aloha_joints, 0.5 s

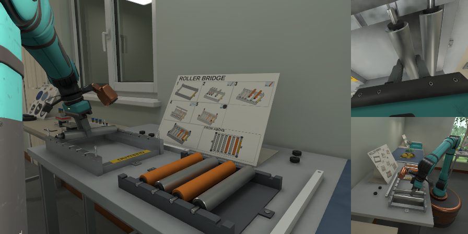R joints -40 8 97 -16 67 65, 631 412 56, 27 -9 -96, 33 94 0, 31. Camera 14 -207 248, 91 39 -16, 39 -92 -1
[-0.704, 0.134, 1.697, -0.271, 1.171, 1.126, 0.28]

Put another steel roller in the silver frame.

[-0.721, 0.129, 1.734, -0.332, 1.125, 1.176, 0.00]
